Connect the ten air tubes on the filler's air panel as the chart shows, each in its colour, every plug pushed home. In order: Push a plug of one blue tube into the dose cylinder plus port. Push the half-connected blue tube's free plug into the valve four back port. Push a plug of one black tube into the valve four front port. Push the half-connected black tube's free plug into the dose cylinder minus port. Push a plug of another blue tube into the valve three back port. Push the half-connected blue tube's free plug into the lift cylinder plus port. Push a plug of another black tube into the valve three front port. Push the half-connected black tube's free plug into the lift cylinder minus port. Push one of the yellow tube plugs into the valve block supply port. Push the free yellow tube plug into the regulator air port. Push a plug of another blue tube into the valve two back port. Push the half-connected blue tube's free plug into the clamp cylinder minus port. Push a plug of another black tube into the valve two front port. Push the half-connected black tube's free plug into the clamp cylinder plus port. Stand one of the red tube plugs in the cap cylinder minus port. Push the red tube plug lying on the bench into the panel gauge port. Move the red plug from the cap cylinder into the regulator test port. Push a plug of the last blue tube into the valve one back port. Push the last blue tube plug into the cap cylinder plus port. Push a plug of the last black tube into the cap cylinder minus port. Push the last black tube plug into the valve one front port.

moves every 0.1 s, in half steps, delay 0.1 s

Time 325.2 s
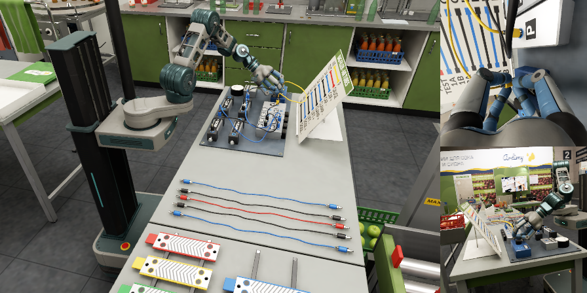C536 R571666588573562470487556582009t500482656i509500651m500509651r481500656e485582576

Rt501513494r523493487
R500502504t501513494r523493487
R502502505t501513494r523493487
R502502504t501513493r523493487
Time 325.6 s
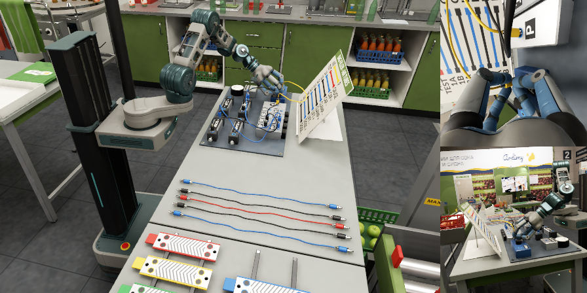C536 R571665588573561470487556582009t500481656i509500651m500509651r481500656e485582576

R502500504t501514493r522493487
R503502503t501514493r522493487
R503500501t501513493r522493487
R501498497t501513493r522493487
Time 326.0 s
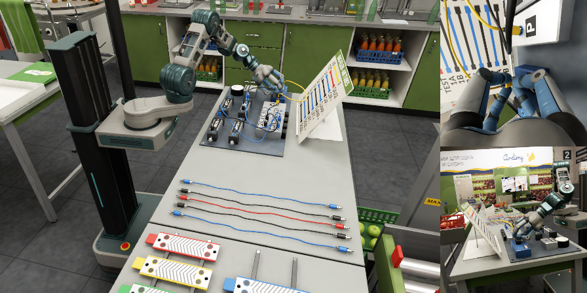C536 R572665588573562470487556582009t500481656i509500651m500509651r481500656e485582576

R503500497t501513493r522493487
R503504497t501513493r522493487
R501506497t501513493r522493487
R499508498t501513493r522493487
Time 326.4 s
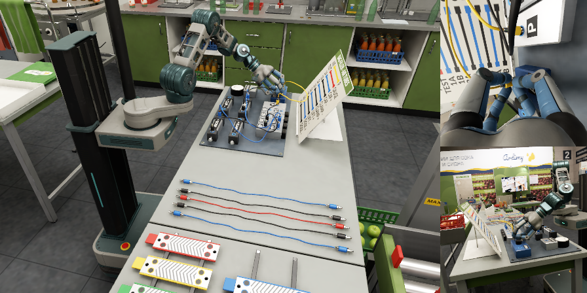C536 R572666588573562470486556582009t500481656i509500651m500509651r481500656e485582576

Rt501513494r522493487
R497506499t501513494r522493487
R498504496t501513494r522493487
R502504495t501513493r522493487
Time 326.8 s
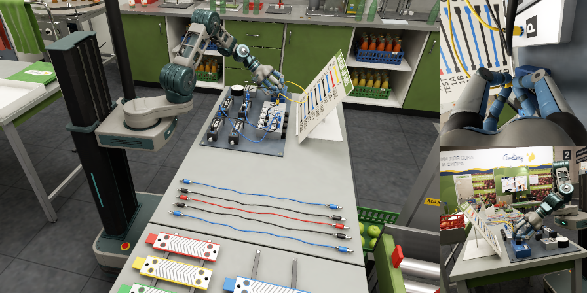C536 R572666588573561470487556582009t500481656i509500651m500509651r481500656e485582576

R502502495t501513493r522493487
R498500495t501513494r522493487
R497502493t501513494r522493487
R500500496t501513494r522493487
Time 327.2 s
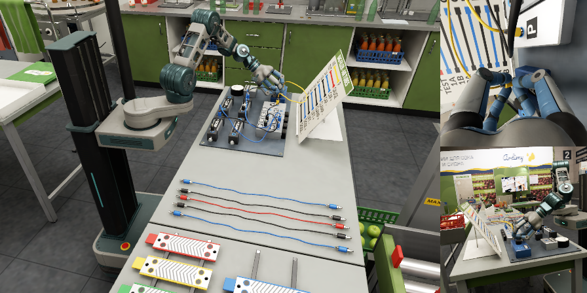C536 R572666587573562470486556582009t500481656i509500651m500509651r481500656e485582575

R499498498t501513493r522493487
R498500501t501513493r522493487
R496504502t501513493r522493487
R498506501t501513494r522493487
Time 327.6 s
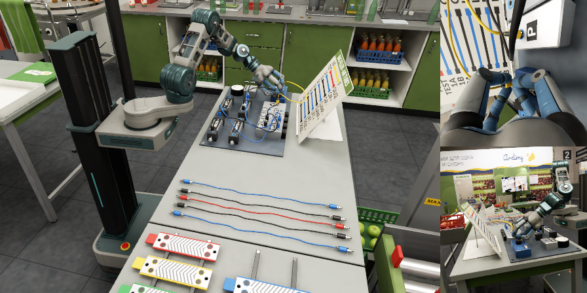C536 R571665587573562470486556582009t500481656i509500651m500509651r481500656e485582575

R500508500t501513494r522493487
R501508502t501513494r522493487
R500506504t501514493r522493487
R497504503t501514493r522493487
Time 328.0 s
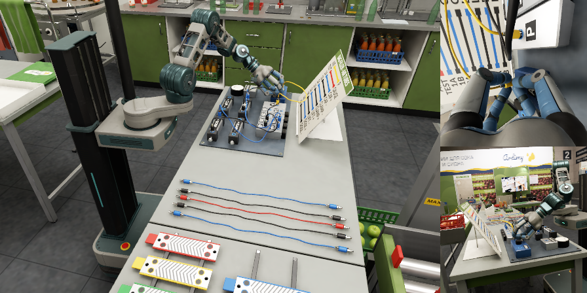C536 R571666587573561470487556582009t500481656i509500651m500509651r481500656e485582576

R497504503t501514493r522493487
R499502503t501514493r522493487
R500500504t501514493r522493487
R499502507t501514493r522493487
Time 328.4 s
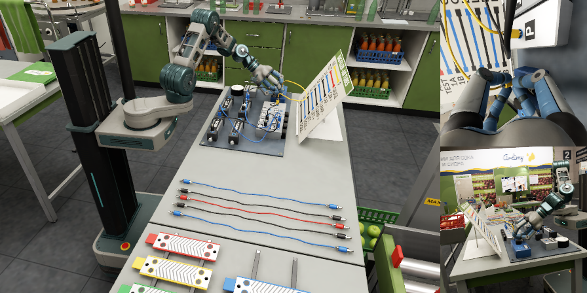C536 R571666587573561470487556582009t500481656i509500651m500509651r481500656e484582576

R498500505t501514493r522493487
R501496502t501513493r522493487
R502500499t501513493r522493487
R502504499t501513493r522493487
